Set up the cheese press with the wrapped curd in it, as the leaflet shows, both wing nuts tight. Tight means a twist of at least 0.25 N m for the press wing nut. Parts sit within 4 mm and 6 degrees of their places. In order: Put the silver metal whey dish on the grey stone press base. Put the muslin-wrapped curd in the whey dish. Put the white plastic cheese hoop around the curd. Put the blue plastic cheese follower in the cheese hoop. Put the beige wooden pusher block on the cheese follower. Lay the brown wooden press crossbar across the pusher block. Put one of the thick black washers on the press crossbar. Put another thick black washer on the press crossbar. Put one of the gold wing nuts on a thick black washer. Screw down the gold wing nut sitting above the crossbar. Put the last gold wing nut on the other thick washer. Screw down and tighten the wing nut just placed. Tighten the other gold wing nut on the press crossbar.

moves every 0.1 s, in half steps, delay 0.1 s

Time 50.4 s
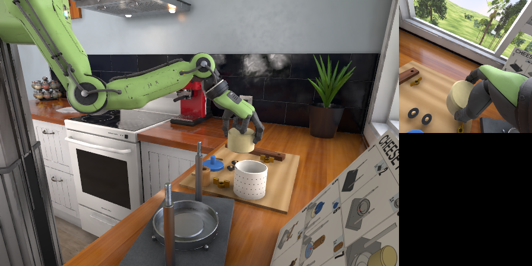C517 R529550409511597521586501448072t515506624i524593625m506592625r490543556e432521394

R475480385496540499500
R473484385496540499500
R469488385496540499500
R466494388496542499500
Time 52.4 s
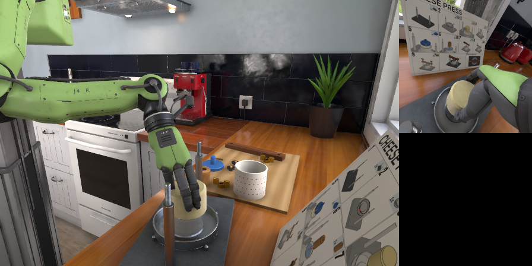C517 R493566359518598506530500404072t515506624i524593625m506592625r490543556e405515359

R496524501500486502500
R498518502500488500500
R498514500500492500500
R500514500500492500500
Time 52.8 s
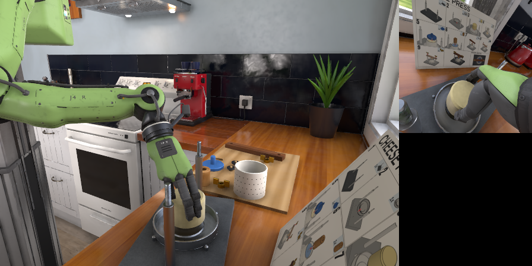C517 R493570359517598507538500407072t515506624i524593625m506592625r490543556e403515359

R500514502500490500500
R500512502500492500500
R498510500500494500500
hold
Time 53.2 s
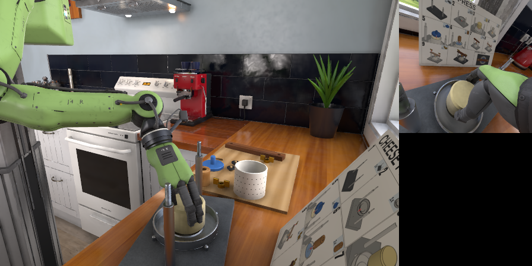C517 R493574359516598508543500410072t515505624i524593625m506592625r490543556e402515360

hold
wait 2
R500502500t501505500i500498500m499497500
Rt500501500i500501500m500500501
Rt500499500i500502500m500502500
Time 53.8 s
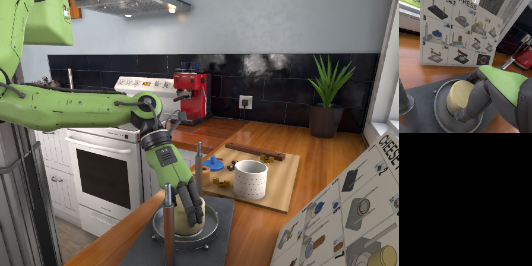C517 R493574359516598508544500410073t515505624i524593625m506592625r490543556e402515360

Rt500498500i500503500m500503500
Rt500496500i500504500m500504500
Rt500490500i500507500m500507500r500499502
Rt500485499i500507500m500511500r500498506
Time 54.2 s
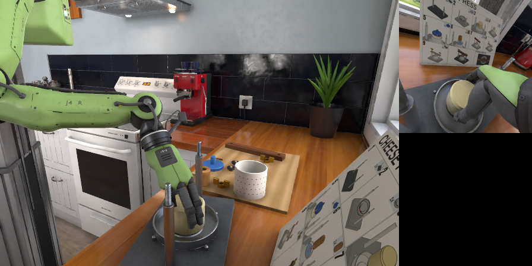C517 R493574359516598508543500410081t515501624i524597625m506597626r490543556e402515360

Ri500507499r500497507
Rr500499506
Rr500500504
Rr500500503
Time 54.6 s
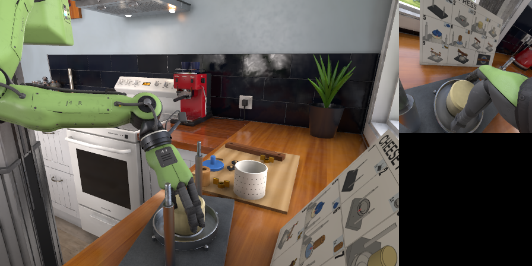C517 R493574359516598508543500410096t515488623i524606624m506606626r490540564e402515360

hold
hold
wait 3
R500490500500504500500
R500472502500514500500
